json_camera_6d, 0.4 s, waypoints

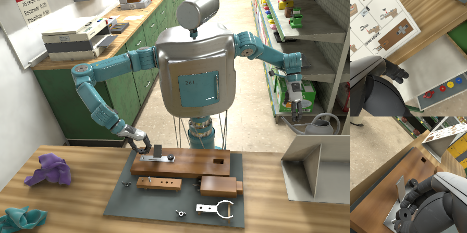R -143 141 1089, 13 80 58, 97 1 -23, 19, tips 16 30 124, 23 65 125, 6 65 125. L 523 -27 1184, 12 73 68, -6 -68 73, 96, tips 15 12 123, 21 -106 124, 4 -106 125. Base. Camera 812, -13 -81 -58
{"right": {"position": [-0.143, 0.141, 1.089], "rotation": [0.186, -0.594, 0.783, 0.974, 0.005, -0.227], "gripper": 0.019, "thumb": [0.016, 0.030, 0.124], "index": [0.023, 0.065, 0.125], "middle": [0.006, 0.065, 0.125]}, "left": {"position": [0.523, -0.027, 1.184], "rotation": [-0.991, 0.128, 0.035, -0.061, -0.676, 0.734], "gripper": 0.096, "thumb": [0.015, 0.012, 0.123], "index": [0.021, -0.106, 0.124], "middle": [0.004, -0.106, 0.125]}, "base": [0.000, 0.000, 0.000]}

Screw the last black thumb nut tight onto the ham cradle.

{"right": {"position": [-0.141, 0.143, 1.090], "rotation": [0.158, -0.592, 0.790, 0.979, -0.012, -0.205], "gripper": 0.005, "thumb": [0.015, 0.039, 0.122], "index": [0.023, 0.062, 0.124], "middle": [0.006, 0.060, 0.124]}, "left": {"position": [0.523, -0.028, 1.184], "rotation": [-0.991, 0.127, 0.035, -0.061, -0.676, 0.735], "gripper": 0.096, "thumb": [0.015, 0.012, 0.123], "index": [0.021, -0.106, 0.124], "middle": [0.004, -0.106, 0.125]}, "base": [0.000, 0.000, 0.000]}
